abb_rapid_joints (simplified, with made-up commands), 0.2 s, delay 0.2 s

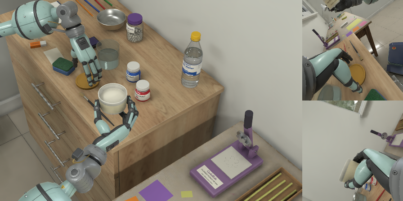R joints 37 3 -47 84 -65 20 -160, 538 200 213, -29 91 31, 95 30 0, 66, tips 15 8 125, 21 90 125, 3 90 125, -11 48 116. L joints -15 51 35 110 81 -89 -43, 373 483 44, -5 5 -100, -73 68 7, 90, tips 15 4 125, 21 -102 125, 4 -99 126, -13 -99 122. Torso joints 372. Camera 722 -600 1061, -7 70 -71, 99 13 3
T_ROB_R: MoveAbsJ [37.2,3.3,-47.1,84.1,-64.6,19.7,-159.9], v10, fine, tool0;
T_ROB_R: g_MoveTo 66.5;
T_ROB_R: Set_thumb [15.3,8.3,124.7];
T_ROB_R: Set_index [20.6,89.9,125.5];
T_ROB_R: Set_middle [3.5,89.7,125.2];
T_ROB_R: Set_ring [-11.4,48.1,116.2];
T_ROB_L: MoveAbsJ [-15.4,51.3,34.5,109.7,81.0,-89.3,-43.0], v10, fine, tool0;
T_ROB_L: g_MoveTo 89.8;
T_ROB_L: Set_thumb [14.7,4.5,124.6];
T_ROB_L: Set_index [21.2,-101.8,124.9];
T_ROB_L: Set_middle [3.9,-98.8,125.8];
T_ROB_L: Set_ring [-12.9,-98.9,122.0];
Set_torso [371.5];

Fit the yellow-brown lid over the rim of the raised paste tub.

T_ROB_R: MoveAbsJ [37.2,3.3,-47.1,84.1,-64.6,19.7,-159.8], v10, fine, tool0;
T_ROB_R: g_MoveTo 52.1;
T_ROB_R: Set_thumb [19.0,53.5,112.9];
T_ROB_R: Set_index [20.2,61.7,122.5];
T_ROB_R: Set_middle [4.1,72.5,122.2];
T_ROB_R: Set_ring [-11.4,47.9,116.1];
T_ROB_L: MoveAbsJ [-12.1,53.2,31.7,103.2,88.5,-92.0,-56.7], v150, fine, tool0;
T_ROB_L: g_MoveTo 96.0;
T_ROB_L: Set_thumb [14.7,12.6,122.6];
T_ROB_L: Set_index [21.2,-106.4,123.8];
T_ROB_L: Set_middle [3.9,-106.3,125.2];
T_ROB_L: Set_ring [-12.9,-106.3,122.0];
